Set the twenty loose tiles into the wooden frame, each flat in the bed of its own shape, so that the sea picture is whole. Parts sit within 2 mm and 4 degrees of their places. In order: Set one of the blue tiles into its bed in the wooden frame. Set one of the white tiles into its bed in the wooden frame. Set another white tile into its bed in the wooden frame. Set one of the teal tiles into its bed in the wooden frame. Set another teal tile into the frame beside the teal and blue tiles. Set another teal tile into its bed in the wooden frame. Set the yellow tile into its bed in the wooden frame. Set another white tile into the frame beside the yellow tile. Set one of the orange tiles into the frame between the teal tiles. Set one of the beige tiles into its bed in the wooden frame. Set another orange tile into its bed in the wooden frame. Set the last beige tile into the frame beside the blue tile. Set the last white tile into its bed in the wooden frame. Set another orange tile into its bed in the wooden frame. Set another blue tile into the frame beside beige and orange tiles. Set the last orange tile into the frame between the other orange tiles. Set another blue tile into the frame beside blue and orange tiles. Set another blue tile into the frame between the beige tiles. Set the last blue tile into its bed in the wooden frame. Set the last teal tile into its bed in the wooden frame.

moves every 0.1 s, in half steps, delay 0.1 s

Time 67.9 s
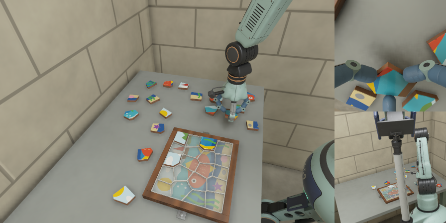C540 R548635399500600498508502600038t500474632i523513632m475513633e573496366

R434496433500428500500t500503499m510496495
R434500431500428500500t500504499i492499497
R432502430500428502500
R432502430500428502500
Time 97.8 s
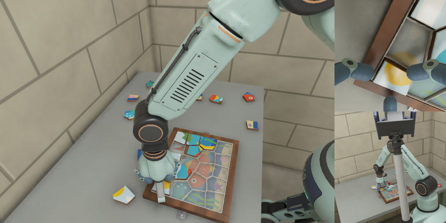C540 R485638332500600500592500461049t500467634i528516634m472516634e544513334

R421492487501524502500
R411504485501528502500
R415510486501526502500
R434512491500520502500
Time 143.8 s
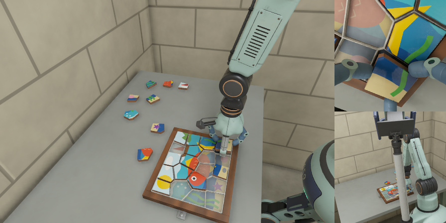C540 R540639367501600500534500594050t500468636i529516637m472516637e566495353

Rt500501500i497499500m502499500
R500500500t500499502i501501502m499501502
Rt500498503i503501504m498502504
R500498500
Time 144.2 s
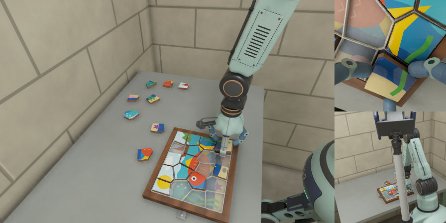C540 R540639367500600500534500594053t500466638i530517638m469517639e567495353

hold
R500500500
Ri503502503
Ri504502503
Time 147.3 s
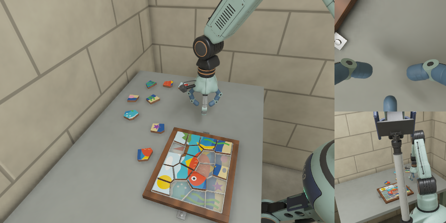C540 R526633416500600498511502599049t500467635i528516634m472516634e566506374

R471500606500486500500
R471502606502486500500
R470504608502486500500
R469512606500486502500
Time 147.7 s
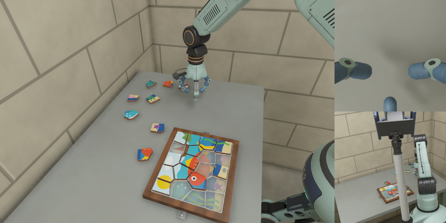C540 R519633439501600497500503600051t500467634i529516634m471517634e563519387

R468520608500486502500
R470524608502486500500
R470524602502486500500
R478520575501490502500
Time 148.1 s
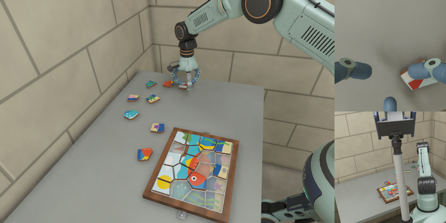C540 R513638463501600496489504599051t500467634i529516634m471517634e560543400

R485514546501494502500
R493506521
hold
R500500502502500500500
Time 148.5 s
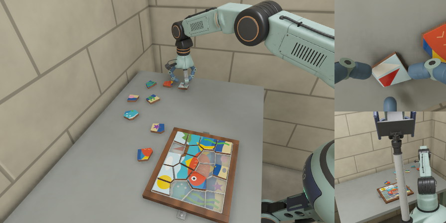C540 R511640469500600497487503599051t500467634i529516634m471517634e560553403

hold
R498502500
R499508498500498500500
R499516498500496500500
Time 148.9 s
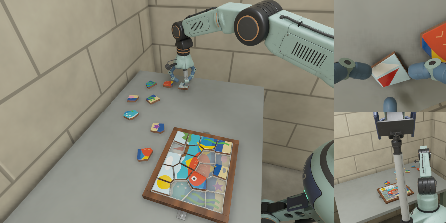C540 R511640469500600497486503599051t500467634i529516634m471517634e560553403

R500520500500496500500
R500518500500496500500
R500514500
R498510500
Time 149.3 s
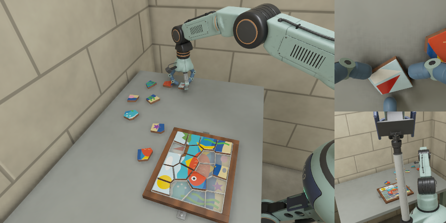C540 R511644469501600497483503599051t500467634i529516634m471517634e560555404

hold
R500500500
Rt500505498i496498498m504498498
hold
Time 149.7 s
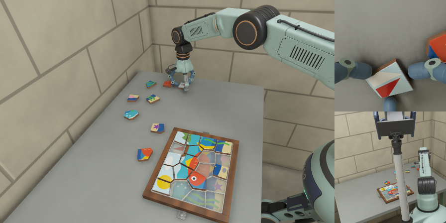C540 R511645468500600497483503599050t500467634i528516634m471516634e559556404

hold
Ri495497500m505497500
hold
Ri496498500m504497500
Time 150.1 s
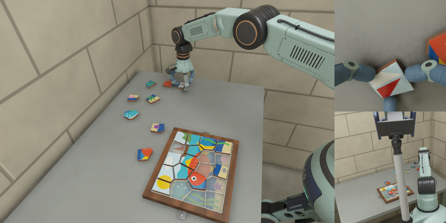C540 R511645469500600497483503599040t500471633i523513633m476514633e559556404

Rt500497501i499500499m502499499
Rt500500499i496498497m504498497
Rt500503499i494497497m507496496
Rt500502499i495498498m505497497
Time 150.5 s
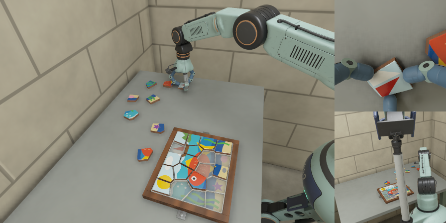C540 R511645469500600497483503599040t500469633i522512632m477513633e559556404

Rt500503499i496498498m505497497
Rt500504499i495497498m506496497
Rt500505498i495497497m507496496
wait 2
R500498500
R500496500
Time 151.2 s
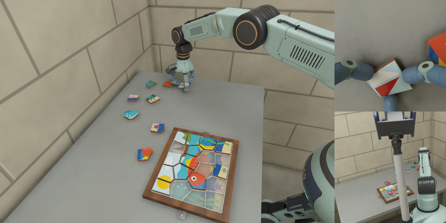C540 R511645468500600497483503599039t500469633i521512632m477513632e559556404

R500492500
R500488500
R500480500
R500474498
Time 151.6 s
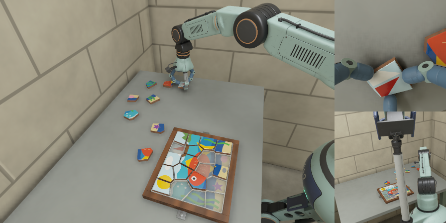C540 R511642468500600497483503599039t500469633i521512632m477513632e560554403

R498470483m506495497
R495468462
R491472426
R488482394
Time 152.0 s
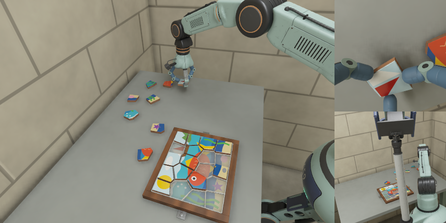C540 R510636460500600497483503599039t500469633i521512632m477513632e559540398

R487490380
R487496380500500500500
R485500379
R485500379500502500500
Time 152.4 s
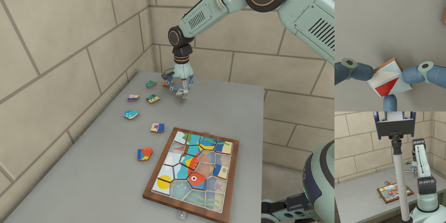C540 R507635434500600498483502599039t500469633i521512632m477513633e557522384

R487500380
R487500382
R487500382
R485500379500500498500
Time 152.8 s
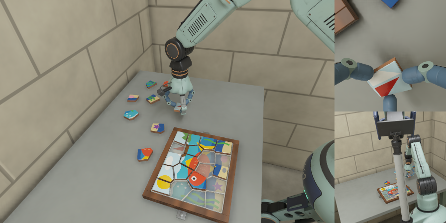C540 R504635407500600499484501599039t500469633i521512632m477513633e555513371

R487502382
R485504379i496496498
R485506379
R488506386
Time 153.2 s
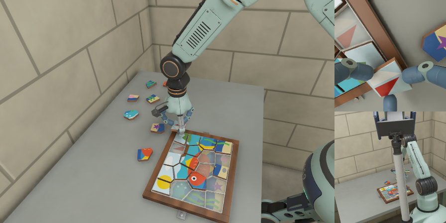C540 R501636381501600500484500599039t500469633i521512632m477513632e553508358

R491504418
R494504447
R497502477
hold
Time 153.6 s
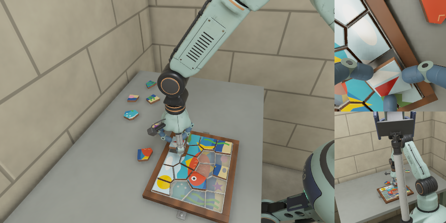C540 R500636368501600500484500599039t500469633i522512632m477513632e552507352

hold
hold
R500506500500500502500
R500512502498500501500t500506497m505494497
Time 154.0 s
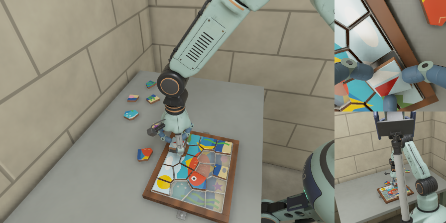C540 R499637368500600499484501599039t500469633i522512632m477513632e552507352

R500514502
R500514502
R500512500
R500510500
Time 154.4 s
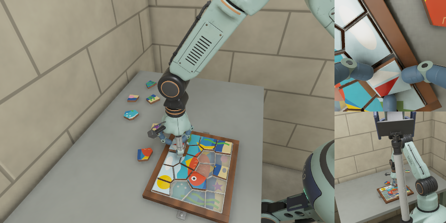C540 R499640368500600498484502599039t500469633i521511632m477513633e550509353

R500506500
R500504500t500504498i497498499m504496498
Rt500501499i499499499m501499499
Rt500499501i501501500m499501500
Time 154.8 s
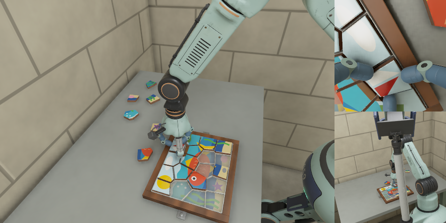C540 R499641368500600499484501599039t500469633i521511632m477513633e550509353

Rt500497503i503502500m497502500
hold
hold
hold
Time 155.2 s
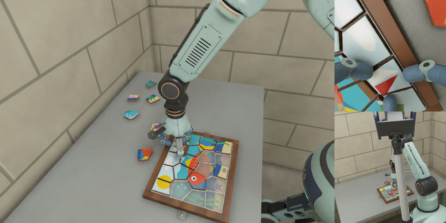C540 R499641368500600498484502599043t500468634i524512632m474514633e550509353

R500504498t500496502
hold
Rt500495502
Rt500495501
Rt500496500
Rt500497499
Rt500497499
R500502500
R500496500
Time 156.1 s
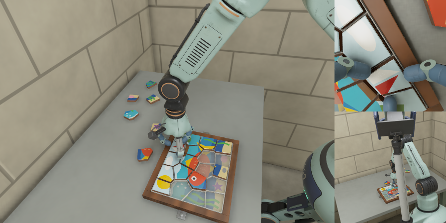C540 R499641368500600498484502599046t500465633i524513632m474515632e550509353

R498488500t500498503i502501500m498500501
R490480498500492500500t500502503i505504503m496502503
R478478499500482500500t500503501
R456482496500466500500t500503500
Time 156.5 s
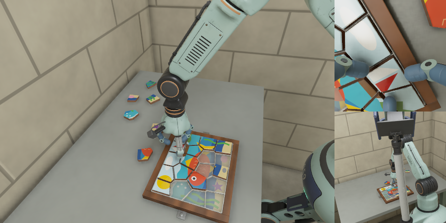C540 R498638368500600498480502598050t500464636i527515633m472516634e551508352

R438490493500452500500
R430502494500444500500i501501501
R427510495500442500500
R428514493500444500500
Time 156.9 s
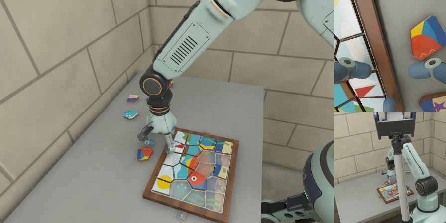C540 R484637367501600498446502584052t500466635i529517635m470517635e544516351

R432514494500446500500
R450512494500460500500
R470508497500476500500
R488504499500490502500
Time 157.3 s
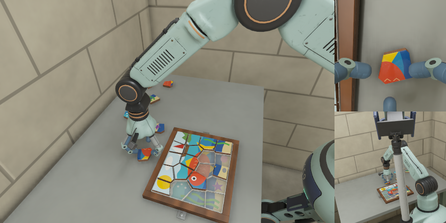C540 R472639365503600499420503561052t500466635i530517636m470517635e538525351

hold
R500500500500500500500
hold
hold
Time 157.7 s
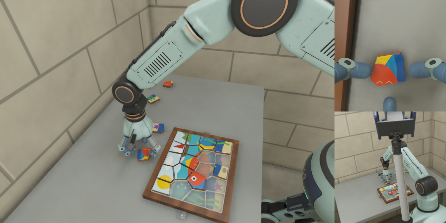C540 R471639365502600499419503558052t500466635i530517636m470517635e537526351

R500510500500502500500
R500518498500504500500
R499520498500506500500
R499520498
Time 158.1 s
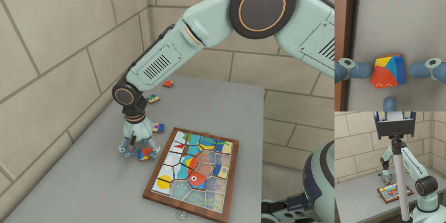C540 R471642365502600499420503560052t500466635i530517636m470517635e536527351

R500516498
R500510500
R500504500
hold
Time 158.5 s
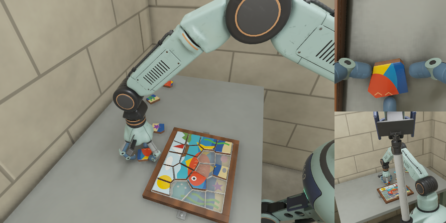C540 R471645365502600499421503561052t500466635i530517636m470517635e536529351

Rt500504498i496498497m504498497
Rt500505497
Rm504498498
Rt500502499i497498499m503499499
Ri495497500m505498500
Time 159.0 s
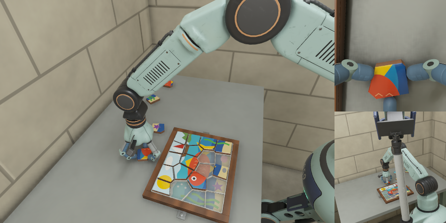C540 R471645365502600499421503561044t500471632i526515633m474515633e536529351

Rt500501500
Rt500498501i499499499m501499499
Rt500501500i496498497m503498498
Rm504498497
Rt500504498i494496498m506497498
Rt500505497i493496497m507496497
Rt500506497i493495497
Rt500507497i492495497m508495497
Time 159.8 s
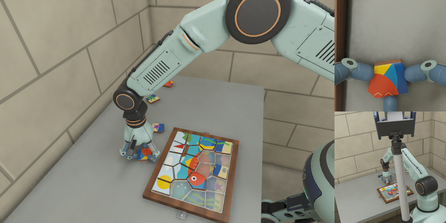C540 R471645365502600499421503561042t500469633i524514633m476514633e536529351

hold
R500500500
R500496500
R500492500
R500488500i492493495
R500482500
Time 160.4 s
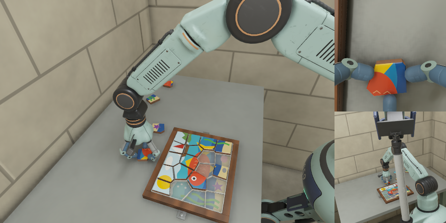C540 R471644365502600499421503561041t500470633i523515634m477513633e536528351

R500476500
R506470499500492500500i493491495
R515468497500478500500
R528472496500456500500
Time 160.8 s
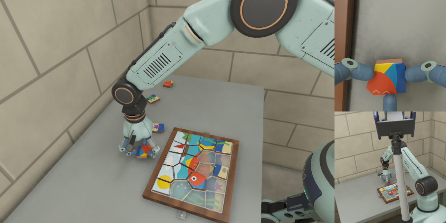C540 R471639365502600499419503559041t500469633i523515633m477513633e538525350

R540482495500438500500
R547490495500430500500t500507496i493491495m505496497
R547498493500430500500
R545500492500428500500
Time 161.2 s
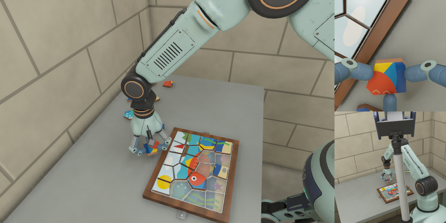C540 R480635364502600500401502514041t500469634i524514633m478512633e544515349

R545500494500428500500
R547500495500430498500
R547498493500428500500
R545498492500428500500i494492495m504497498
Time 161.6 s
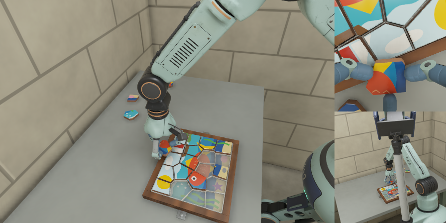C540 R490635362502600500408502461041t500469633i524514633m478512633e549509348

R545500492500428500500
R545500494500430500500
R547500495500428498500
R547500495500428498500
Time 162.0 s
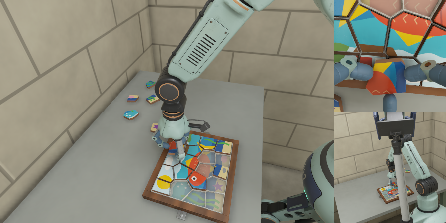C540 R500635361500600501441501419041t500468633i524514633m478512633e554504348

R547500493500428500500
R545500492500430500500
R545500494500430498500
R547502495500428498500
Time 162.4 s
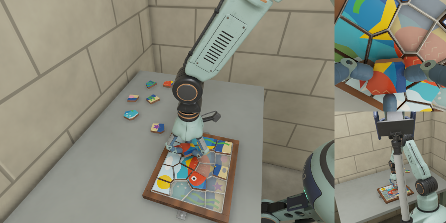C540 R511635359500600501491501400041t500468633i524514633m478512633e558500347

R547504495500428500500m503496498
R547506493500428500500
R545506494500432498500
R532504495500448498500
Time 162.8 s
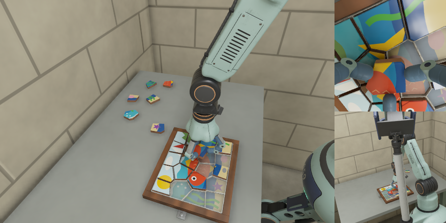C540 R521636358500600501544501410041t500468633i524514633m477512633e562497347

R519504498498468500500
R509502498498486500500
R502500499500496500500
hold
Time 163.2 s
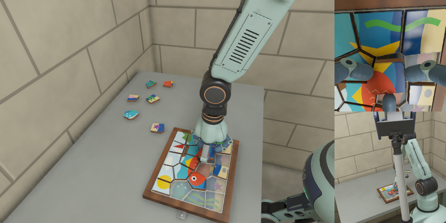C540 R524637357500600500562500421041t500468633i524514633m477512633e563497347

hold
R500504500500492500500
R500510498500484502500i494492496m502497499
R501514496500486502500
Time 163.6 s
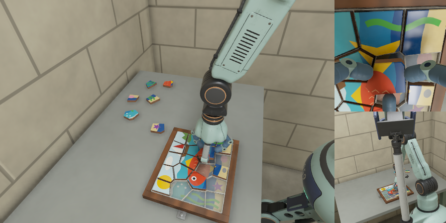C540 R524637357500600500565500424041t500468633i524514633m477512633e562497347

R500514498500492502500
R500512500
R500508500
R500506500
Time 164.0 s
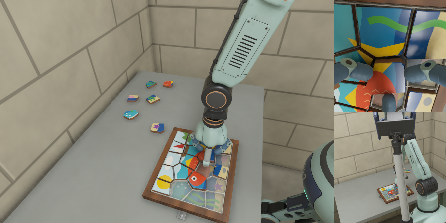C540 R524640357498600500569501428041t500468633i524514633m477511633e560498348

R500504500t500506497i495494497m502498499
Rt500502499i498498499m501499500
R500502500t500499502i501500500m499500500
Rt500496505i503502500m497502500
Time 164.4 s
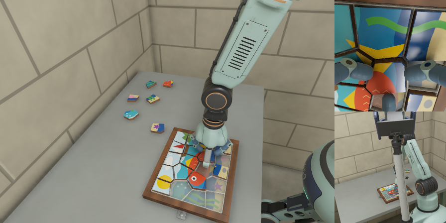C540 R525641357498600500569501428041t500468633i524514633m477511633e560499348

Rt500497504
Rt500496504
Rt500495503
Rt500496502
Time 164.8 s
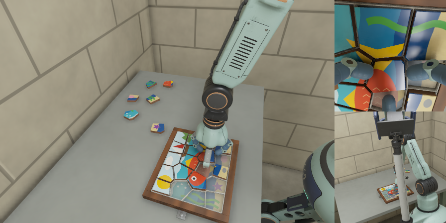C540 R525640357498600500569501428045t500468635i527516633m474513633e560498348

Rt500493503
Rt500495501
Rt500494501
Rt500497499
Rt500496499
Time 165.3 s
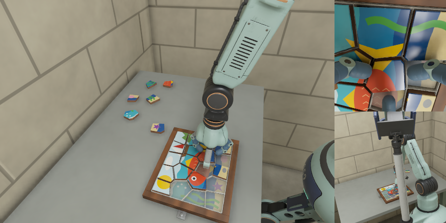C540 R525640357498600500569501428047t500466635i527516633m474513633e560499348

Rt500496500
Rt500496500
R500500500t500497500
R500494500
R498486500t500496502i505503505m494503503
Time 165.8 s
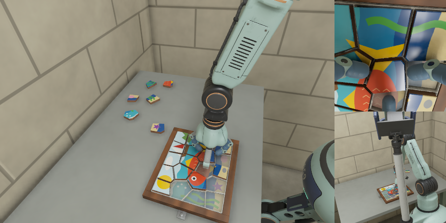C540 R525640357498600500569501428050t500462633i527516633m474513633e560498348

R497480503500510500500t500499506i506503506m493505506
R494478507500524500500t500502504
R487484511500546500500i502501502
R482490516500564500500t500502501m500502501
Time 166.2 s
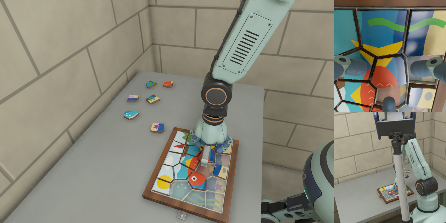C540 R524636358498600500559501419060t500462638i533519639m467517639e563496347

R479494520500574500500t500501500
R479498520500576500500
R479500520500576500500t500499500
R479500520500576500500t500499501
